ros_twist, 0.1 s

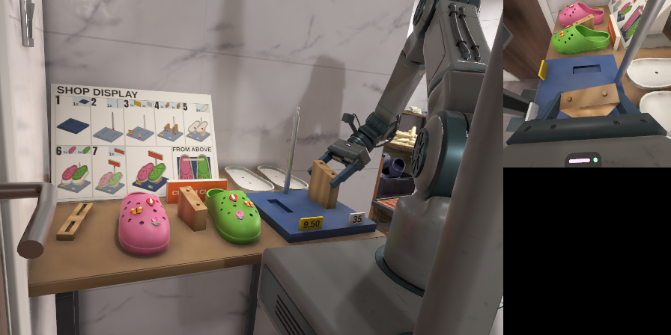R 528 -107 899, -7 76 -64, 100 9 0, 90. Camera -249 420 1159, 89 -36 -27, -35 -93 11

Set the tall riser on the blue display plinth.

twist: {linear: {x: 0.000, y: 0.000, z: -0.022}, angular: {x: 0.00, y: 0.00, z: 0.00}}
gripper: {position: 0.080}
